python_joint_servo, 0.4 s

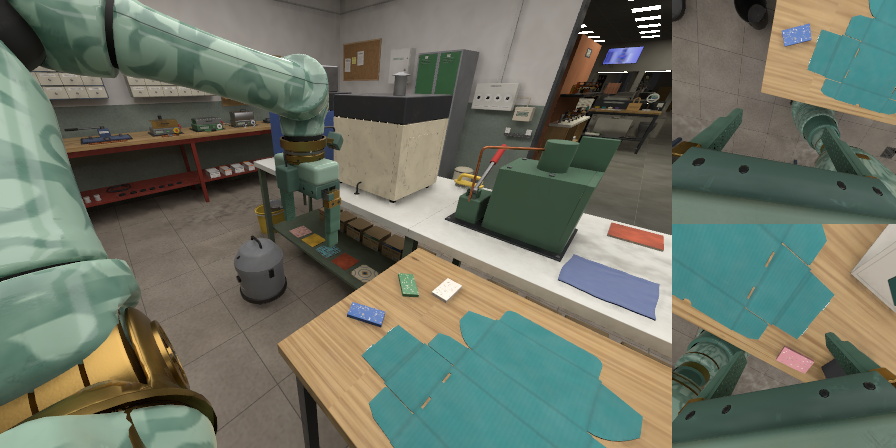R joints 81 45 -78 115 121 -117 63, 420 -182 1011, 0 0 -100, 71 -70 0, 110. L joints 8 138 -1 115 162 -87 42, 350 390 1214, 0 0 -100, 0 -100 0, 110. Torso joints 370. Base. Head 47 29. Camera 118 68 1434, 60 64 -48, 73 -68 0
right.servo_j([1.411, 0.785, -1.365, 2.014, 2.106, -2.046, 1.097])
right.gripper.move(0.110)
left.servo_j([0.147, 2.415, -0.016, 2.013, 2.820, -1.523, 0.735])
left.gripper.move(0.110)
torso.move(0.370)
base.move(0.000, 0.000, 0.000)
head.move(0.823, 0.502)

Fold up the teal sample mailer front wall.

right.servo_j([1.410, 0.789, -1.363, 2.019, 2.105, -2.044, 1.095])
left.servo_j([0.150, 2.417, -0.016, 2.017, 2.821, -1.522, 0.737])
base.move(0.010, 0.019, 0.006)
